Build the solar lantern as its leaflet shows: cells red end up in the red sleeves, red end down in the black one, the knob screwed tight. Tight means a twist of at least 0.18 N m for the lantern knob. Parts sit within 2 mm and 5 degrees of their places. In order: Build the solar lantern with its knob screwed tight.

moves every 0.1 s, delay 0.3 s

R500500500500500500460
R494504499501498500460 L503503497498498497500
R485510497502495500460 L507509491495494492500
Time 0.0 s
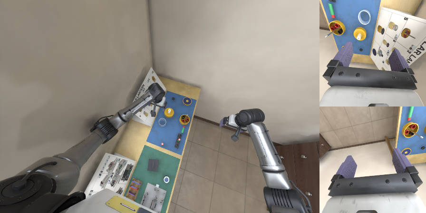C565 R605673295500600500406500535094e610627214 L494677331500600500406500535094e430642282

R472518494503492501500 L511514486492492488500
R460524492505488501460 L513515484491490487500
R453527491506486501460 L514515484491490486500
R450527491507485501466 L514515484491489486500
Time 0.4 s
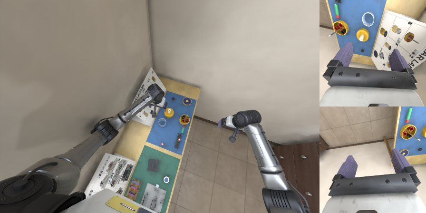C565 R603677294500600502405499531085e610630212 L498681329507600496405508530094e432645280

R450526491507486501500 L514515484491489486500
R450526490506486502500 L515514485490490485500
R450525490506485502500 L514514484490490485500
R450525491507485501500 L514514485491489486500
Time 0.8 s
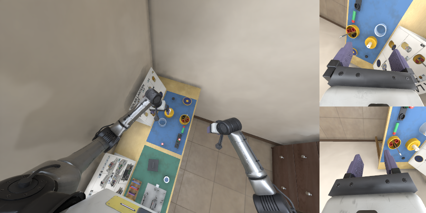C565 R579688290497599512400496509046e602637206 L503686322531594484406533511094e433650270

R450526490507485501500 L514515485491489486500
R450526490506486501500 L513515486491490485500
R451526491506486501500 L512516487491490485500
R450527491506485501500 L512516488491490486500
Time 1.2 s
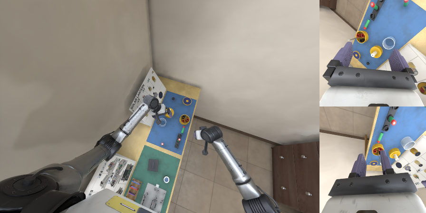C565 R559698286492598519401494487038e595643203 L509692316552582478415552491094e435654261

R451527490507485502500 L511516489491490487500
R451527490507486502500 L510515490492490487500
R452528490506486501500 L507511493494493491500
R451529490506485501500 L503505496497497496500
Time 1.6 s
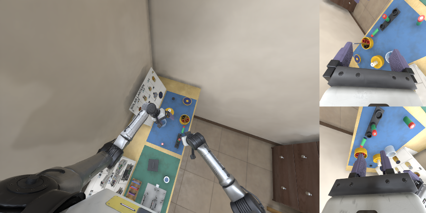C565 R538710282486596526406495466038e586649202 L514699310571567477430566472094e438657252

R453529491506486501500
R456529491506486501500 L500500500
R465524492505489501500
R476517495504492501500
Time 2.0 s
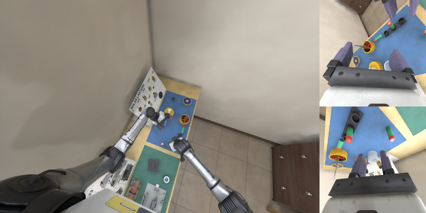C565 R518722278478593530415498447038e575654202 L516702309578559479437569464094e440657249

R487509498502496501500
R495504499501498500500
hold
R499500500
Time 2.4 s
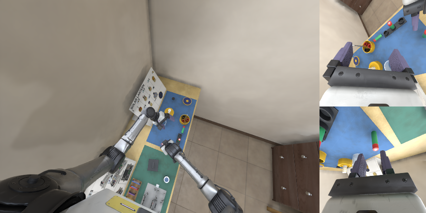C565 R507729276473591532423500437038e568656203 L516702308578559478437569464094e440657249

hold
hold
hold
R497510501
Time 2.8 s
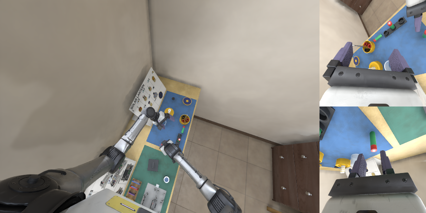C565 R506730276473591533423500436038e567656203 L516702308578559478437569464094e440657249

R494520502500500501500
R494525501
R499523501500500500462
R501517500
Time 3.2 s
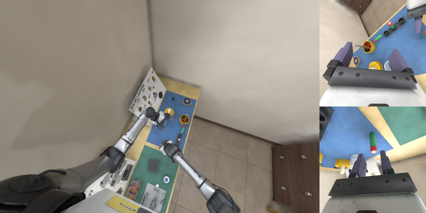C565 R505734276473591533423500436038e564656205 L516702309578559478437569464094e440657249

R500509500
hold
hold
hold
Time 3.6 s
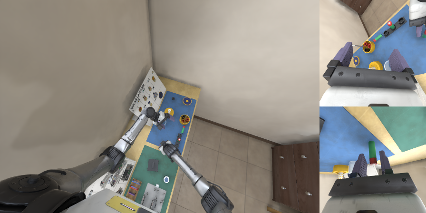C565 R504741277473590533423500436026e560656207 L516702309578559479437569464094e440657249

hold
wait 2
R500492500e507498501
R500482500
R501469500
